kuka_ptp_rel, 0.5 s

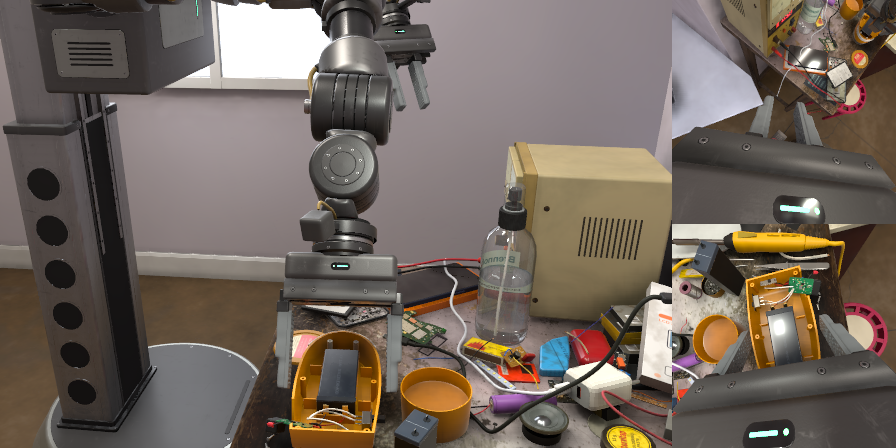R joints 92 -5 125 97 18 -4 89, 477 -614 38, 3 -60 -80, -100 -4 0, 94. L joints 79 -1 -64 91 -79 -26 -73, 537 -141 218, 29 -54 -79, -88 -47 0, 30. Torso joints 673. Camera 538 -1134 412, -11 92 -38, 99 12 0

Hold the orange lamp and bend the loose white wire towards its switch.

R: PTP_REL {A1 -0.06, A2 0.06, A3 0.00, A4 -0.18, A5 0.00, A6 0.13, A7 0.05}
R: GRIP(72.5)
